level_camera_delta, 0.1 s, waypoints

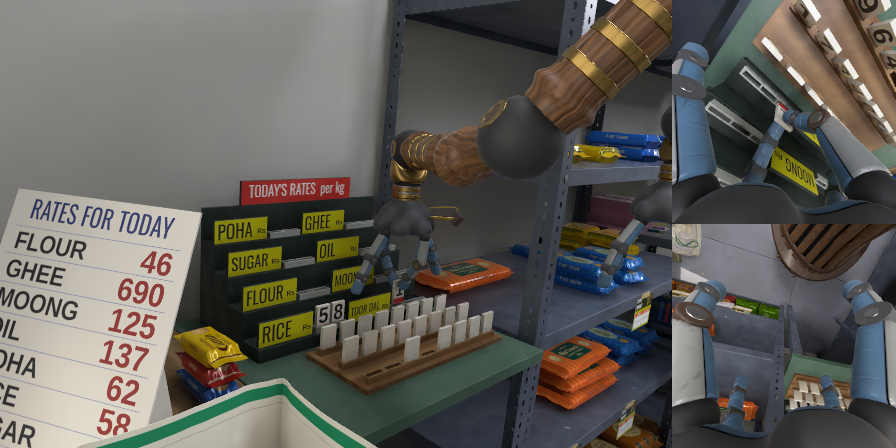R 604 256 927, 0 100 0, -98 0 -19, 195, tips 0 -110 179, 109 0 179, 0 109 179, -109 0 179. L 160 344 1106, 0 100 0, 66 0 -75, 3, tips 0 11 179, 127 0 171, 0 -11 179, -128 0 171. Base. Camera 436, 1 20 98, 100 -7 0

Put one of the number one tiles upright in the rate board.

R499500501500500500500 L500507500500500500497t500496497i500500500m500507496r500500500 B500500500
